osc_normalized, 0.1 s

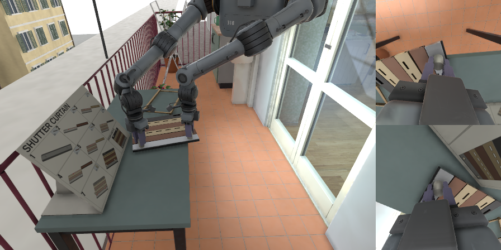R 613 -211 46, -1 -1 -100, 4 -100 1, 25. L 428 -69 46, 0 1 -100, 92 40 1, 25. Base. Camera 1091 464 639, -65 -53 -54, -62 79 -3

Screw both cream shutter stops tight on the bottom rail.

[0.000, 0.000, 0.000, 0.000, 0.000, 0.000, 0.03, 0.000, 0.000, 0.000, 0.000, 0.000, 0.000, 0.02, 0.000, 0.000, 0.000]
